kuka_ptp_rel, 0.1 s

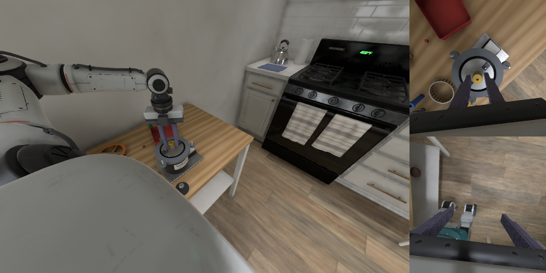R joints 139 52 -103 121 -51 97 -111, 312 -203 355, 0 0 -100, 0 -100 0, 128. L joints 29 101 -35 119 95 -81 72, 324 453 154, 0 1 -100, 76 -65 0, 35. Torso joints 367. Base. Head 45 42. Camera 129 59 563, 53 52 -67, 71 -71 0

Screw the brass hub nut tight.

L: PTP_REL {A1 -0.23, A2 0.33, A3 0.05, A4 0.07, A5 0.21, A6 0.43, A7 11.47}
